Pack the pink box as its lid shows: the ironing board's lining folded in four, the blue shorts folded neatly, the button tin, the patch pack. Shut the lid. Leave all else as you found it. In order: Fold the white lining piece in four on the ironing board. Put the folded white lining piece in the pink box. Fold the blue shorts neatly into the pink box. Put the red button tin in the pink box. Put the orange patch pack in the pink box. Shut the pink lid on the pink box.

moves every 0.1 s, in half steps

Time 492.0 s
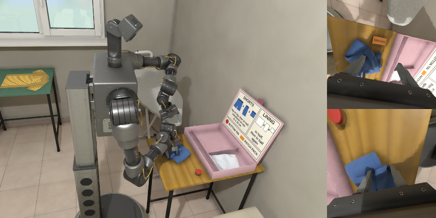C532 R534749524521597511414524455049e485717453 L535721565539592501588462528088e524636618

hold
R500500500
R500500500500500500460
R500500500500500500460
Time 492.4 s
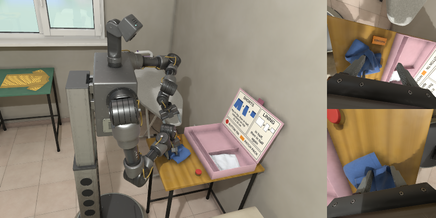C532 R534750524521597511414524455047e485717453 L535721565539592501588462528088e524636618

R500500500500500500460
R500500500500500500490
R500500500500500500491
R500498500500500500495
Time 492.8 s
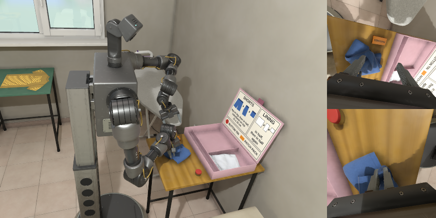C532 R534750524521597511414524455019e485717453 L535721565539592501588462528088e524636618

R500498500500500500490
R500500500500500500495
hold
hold
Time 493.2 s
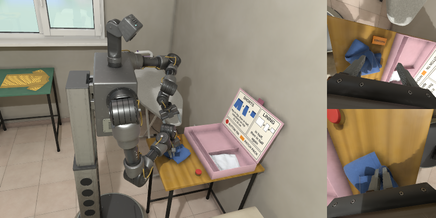C532 R534750524521597511414524455007e485717453 L535721565539592501588462528088e524636618

hold
hold
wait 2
R503468503502498495500 L505494518503504497496e496480509
R507436510504498491500 L508486536510510493492e495462515
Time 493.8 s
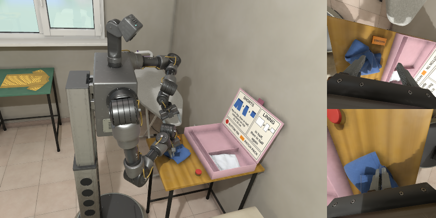C532 R534748524522597512414525455004e486717453 L535721566540592502588461527088e524635619

R509422513505498489500 L510482546511512490500e493454521
R509424513505496489500 L511484544511512490497e491460520
R510424511507496490500 L511484544511512490500e488462521
R513422510508496488500 L510484542509512489497e484466526
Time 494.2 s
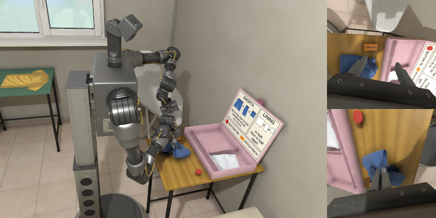C532 R537732527530594517418534454004e489716457 L538717576547588505587453515077e522626623

R515422511508496486500e524494515 L508490535507510485500e476490533
R517420510510494483500e524488509 L507494527503508484500
R520422509511492481500 L507496523502508481500
R518424508513492482500 L506498520500510480496
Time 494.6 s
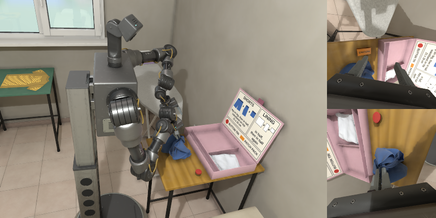C532 R540715529540588525425547454004e493714460 L539715582557582505582443508074e516627632

R520420509513492482500 L507494519500510480500
R519420511513494482500 L506496520499510482500
R517426510510494483500 L505494518499510482500
R515434507509494484500 L507492519499508482500
